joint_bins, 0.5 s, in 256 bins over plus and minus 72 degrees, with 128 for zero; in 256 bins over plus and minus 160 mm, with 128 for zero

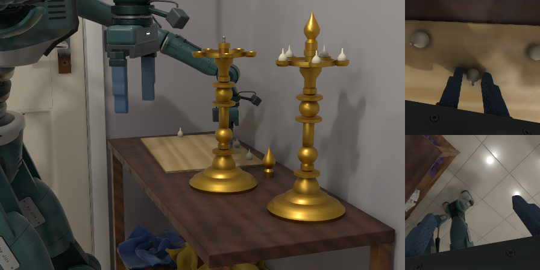R joints 95 95 -88 129 -86 95 -127, 301 -389 1020, 1 0 -100, -33 -94 -1, 110. L joints 64 42 -92 54 86 -63 13, 535 380 748, 0 0 -100, 0 -100 0, 27. Torso joints 424. Base. Camera 341 -1462 1199, 6 97 -22, 100 -7 0

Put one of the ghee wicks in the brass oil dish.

128 128 128 128 128 128 128 255 133 131 124 135 130 126 132 31 127 128 128 128
